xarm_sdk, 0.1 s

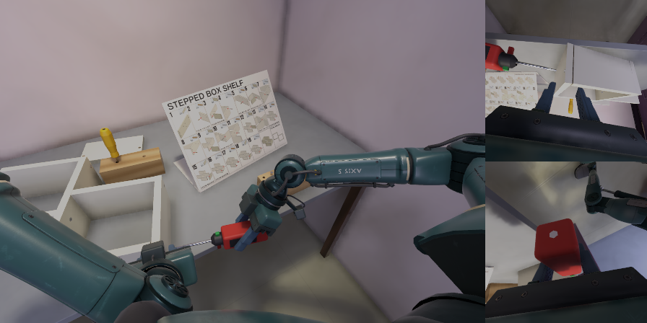R 373 -126 81, -5 60 -80, -98 14 17, 42. L 357 43 151, 72 7 -69, 0 99 11, 40. Base. Head -22 42. Camera 107 -31 578, 69 -28 -67, -37 -93 0
right.set_servo_cartesian([372.5, -126.5, 81.2, 168.1, 35.1, -104.9])
right.set_gripper_position(323)
left.set_servo_cartesian([356.6, 43.4, 151.3, 171.3, 45.8, 173.6])
left.set_gripper_position(307)
base.move(0.0, 0.0, 0.0)
head.move(-21.9, 42.0)

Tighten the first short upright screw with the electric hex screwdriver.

right.set_servo_cartesian([372.6, -126.9, 82.2, 168.2, 35.1, -104.9])
right.set_gripper_position(246)
left.set_servo_cartesian([356.7, 43.5, 151.4, 171.4, 45.7, 173.9])
